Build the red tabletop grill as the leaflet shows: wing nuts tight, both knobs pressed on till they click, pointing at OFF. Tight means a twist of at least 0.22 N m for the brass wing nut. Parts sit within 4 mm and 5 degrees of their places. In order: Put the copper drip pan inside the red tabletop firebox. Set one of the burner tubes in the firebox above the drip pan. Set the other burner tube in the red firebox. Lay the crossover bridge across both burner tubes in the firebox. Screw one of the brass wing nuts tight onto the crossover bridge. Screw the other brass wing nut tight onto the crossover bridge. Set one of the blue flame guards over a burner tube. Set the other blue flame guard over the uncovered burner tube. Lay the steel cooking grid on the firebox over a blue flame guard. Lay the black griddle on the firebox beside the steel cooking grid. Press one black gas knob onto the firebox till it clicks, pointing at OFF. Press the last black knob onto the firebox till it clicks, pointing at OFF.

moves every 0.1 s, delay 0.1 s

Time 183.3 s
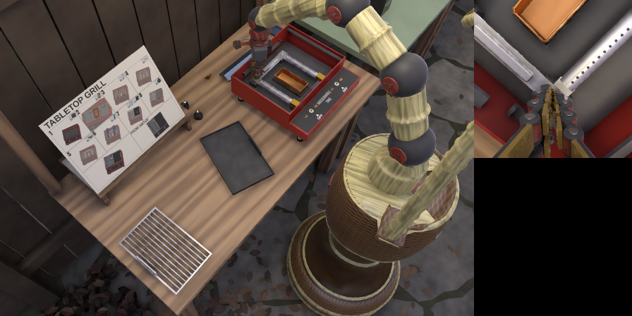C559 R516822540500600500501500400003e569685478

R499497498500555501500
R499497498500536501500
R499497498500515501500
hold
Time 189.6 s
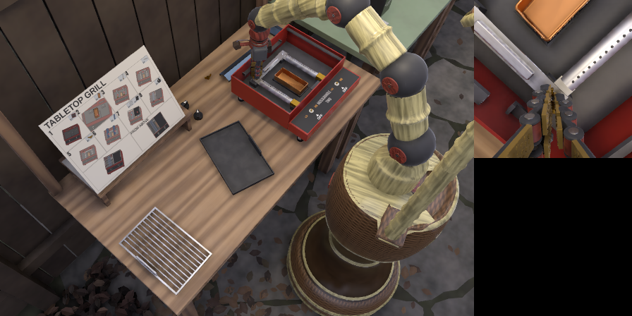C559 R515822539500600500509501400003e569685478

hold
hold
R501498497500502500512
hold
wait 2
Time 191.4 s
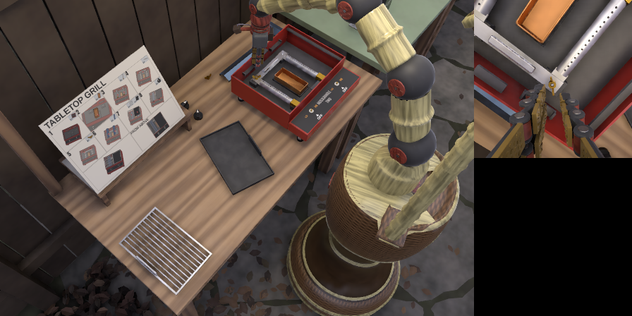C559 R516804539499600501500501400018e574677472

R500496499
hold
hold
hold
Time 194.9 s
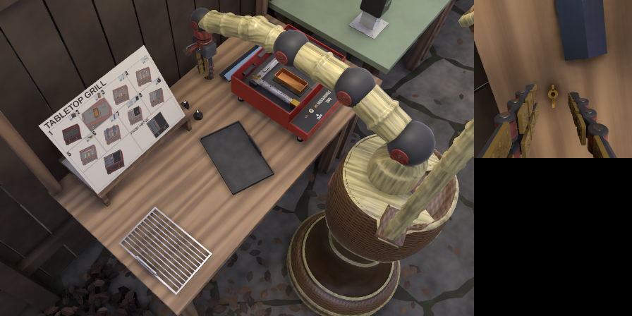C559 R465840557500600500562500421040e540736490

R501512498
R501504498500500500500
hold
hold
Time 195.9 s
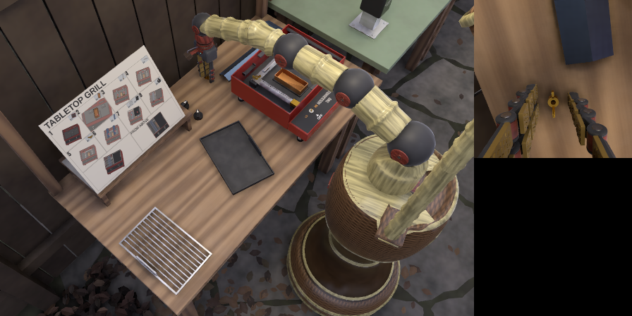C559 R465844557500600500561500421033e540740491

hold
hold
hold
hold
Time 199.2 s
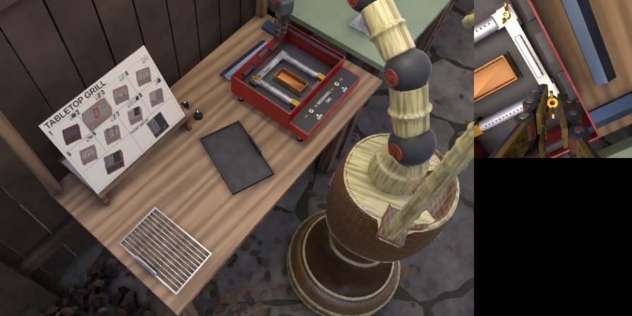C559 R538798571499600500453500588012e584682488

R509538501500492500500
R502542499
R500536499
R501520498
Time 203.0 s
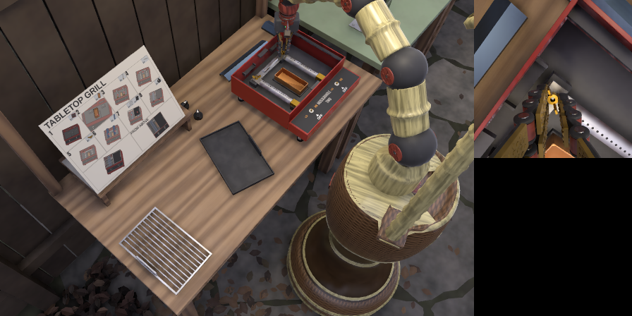C559 R543823571500600500598500480012e582693495

R501502501501556500500
R501502500501555500500
R502502500501555501500
R502502500501555501500
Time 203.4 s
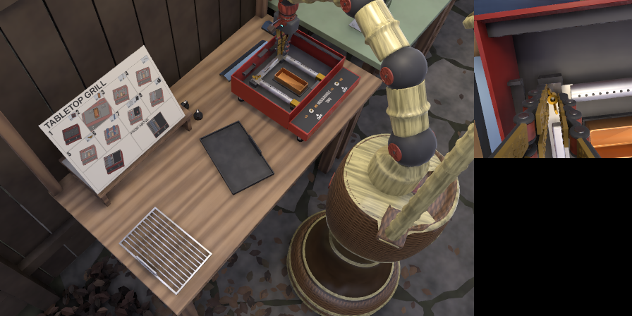C559 R542823572500600500556500417012e582693495

R502502500501556500500
R502502499500556500500
R502502499500556500500
R502502498500555500500
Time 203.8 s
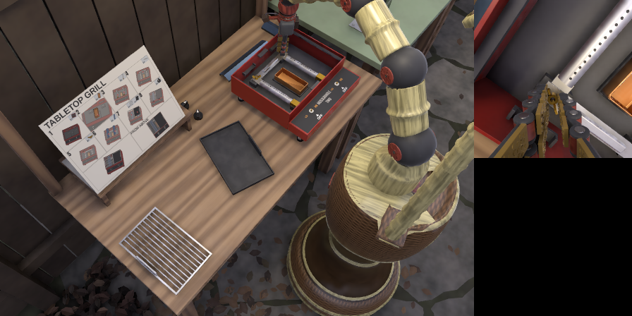C559 R542823572499600500491500400012e582693495

R502502498500555500500
R502502498500552500500
R502502497500534500500
R502502497500514499500
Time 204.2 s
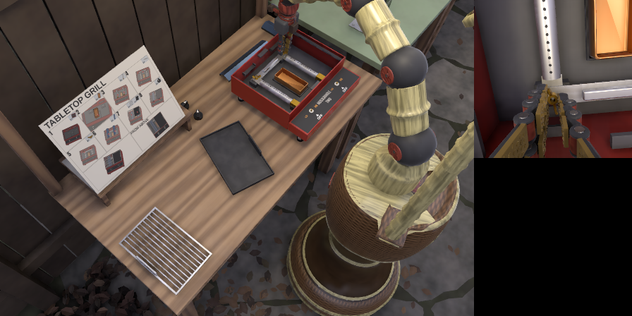C559 R543823572499600500427500432012e582693495

hold
hold
R502502497500500500520
hold
hold
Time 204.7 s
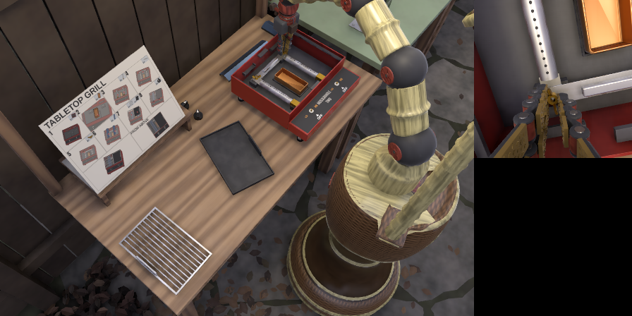C559 R543823572500600501423500436012e582693495

hold
hold
hold
hold
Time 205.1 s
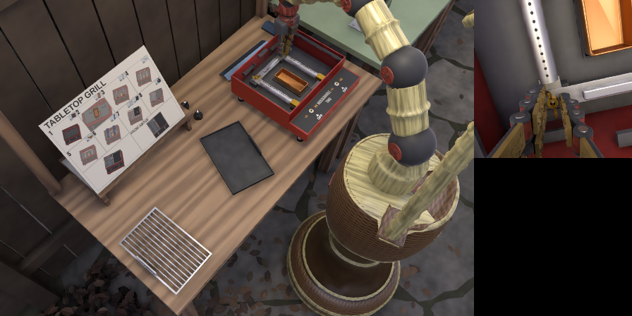C559 R543824572500600500423500436025e582693495

hold
R500495498
R500486498
R500477499500496500500
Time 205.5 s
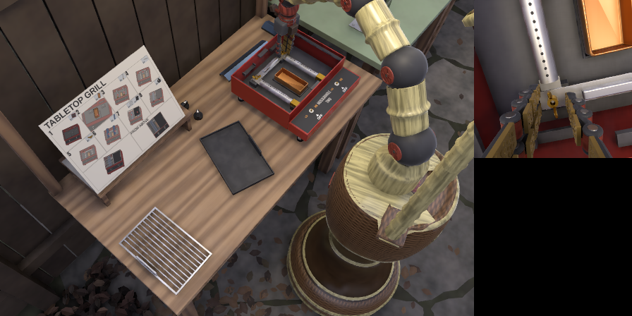C559 R543824572500600500423500436032e582693495

R501480499500477500500
R501491498500455500500
R501499498500443499500
R500499499500441499500
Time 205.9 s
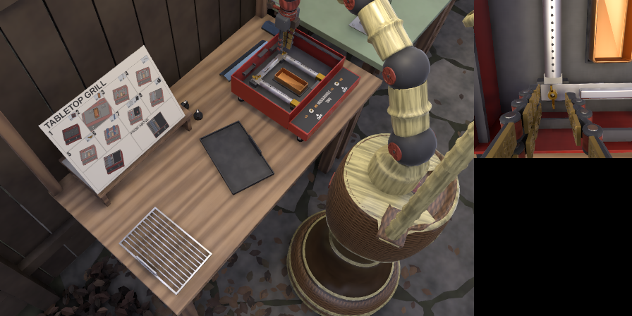C559 R543818572500600501446500416032e583690493

R501499499500441499500
R501498499500441500500
R502498498500441500500
R501498498500441500500
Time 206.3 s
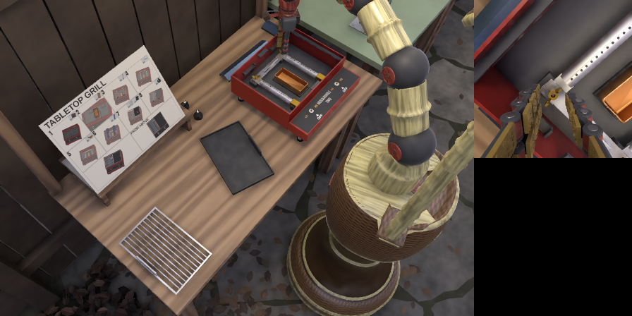C559 R543818572500600500536500407032e583690493

R501498499500441499500
R500498500500441499500
R500498499500441500500
R501498499500441500500
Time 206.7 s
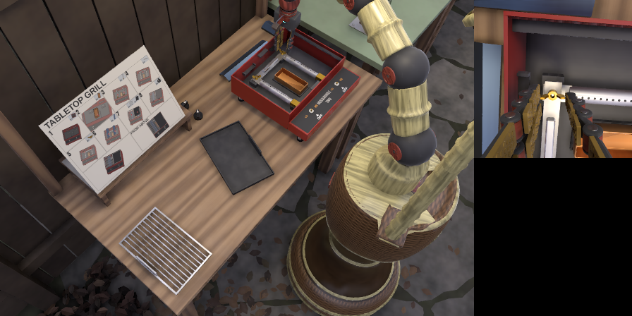C559 R543818572500600500589500454032e583690493

R501498499500441500500
R501498499500441500500
R500498499500441500500
R500498499500441499500
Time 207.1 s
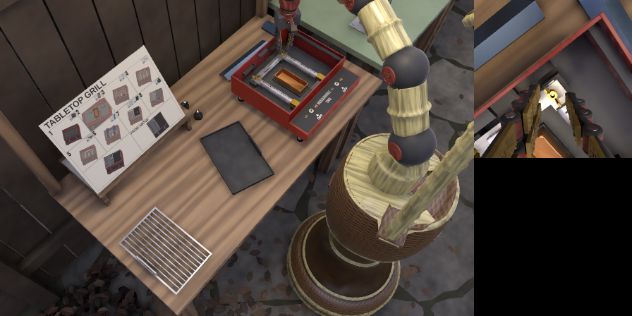C559 R543818572500600500590500544032e583690494

R500498499501441499500
R500499499500441500500
R500498498500441500500
R500498498500441500500
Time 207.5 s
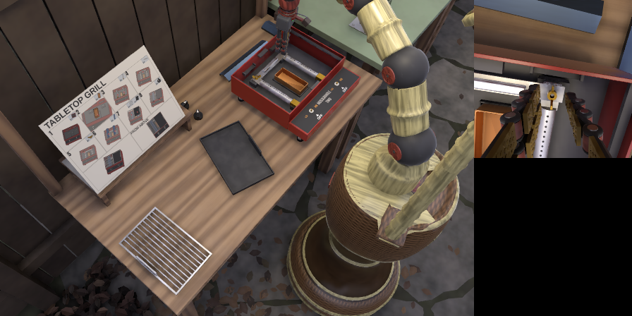C559 R543818572500600500538500593032e583690494

R500498498501441500500
R500498499500441500500
R500498498500440500500
R500498499500440500500
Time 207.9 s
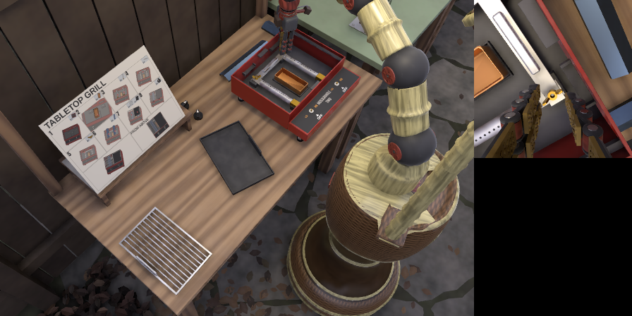C559 R543818572500600500448500585032e583691494

R501498498501441500500
R501498498501441500500
R501498498500441500500
R500498498500445499500
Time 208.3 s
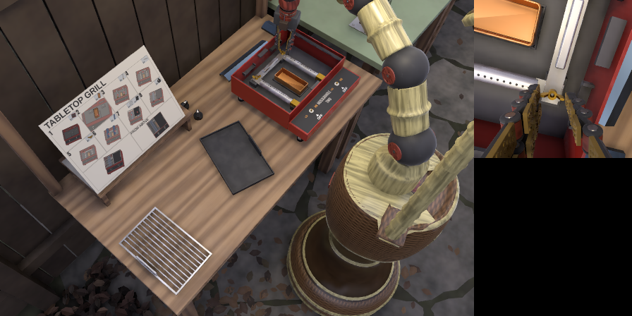C559 R543818572500600500402500518032e583690493

R500500499500464500500
R500502498
R501506498500498500500
R501508498
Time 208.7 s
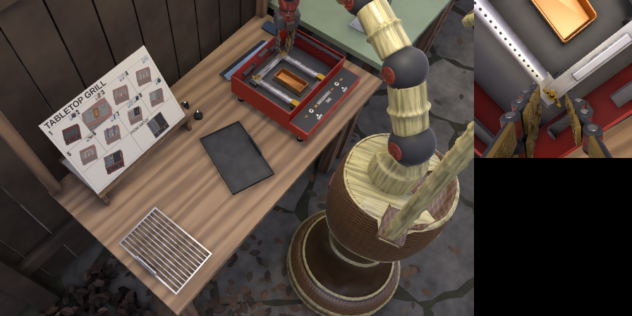C559 R543819572500600500403500476032e583691494

R501506499
hold
hold
R500497498500500500468
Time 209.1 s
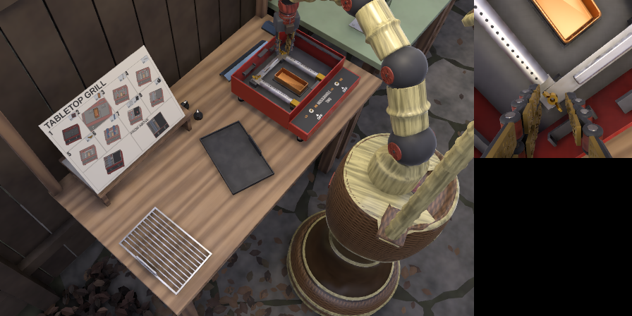C559 R543822572500600500403500476032e582692495

hold
hold
R501498499
hold
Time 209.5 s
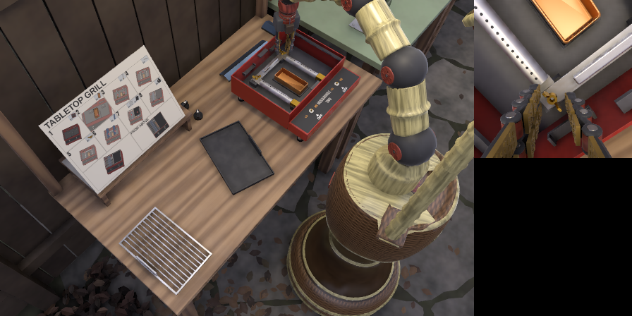C559 R543821572500600500403500476029e582692495

hold
hold
hold
hold
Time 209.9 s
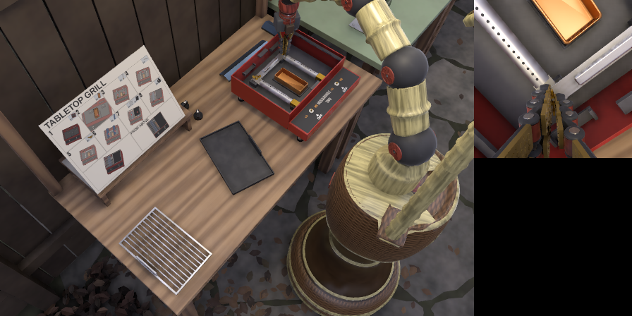C559 R543822572501600500403500476003e582692495

hold
hold
hold
R499497500501523501500
R499497500501546501500
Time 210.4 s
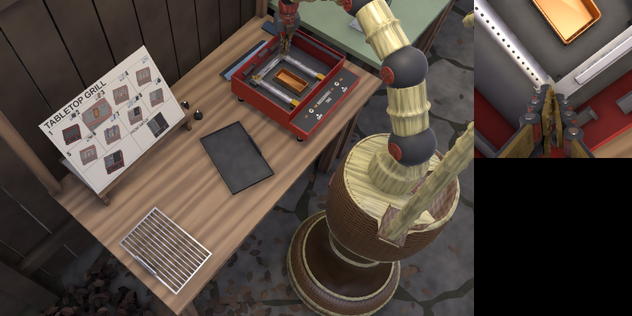C559 R543822572500600500402500478003e582692495

R500497500501558500500
R500497500501559500500
R500497500501560500500
R500497500501560500500
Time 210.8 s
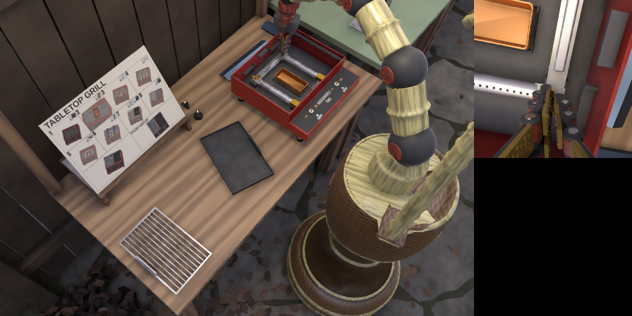C559 R543822572500600500416500554003e582692495

R501497500501560500500
R501497500501560500500
R501497500501560500500
R501497500500559500500
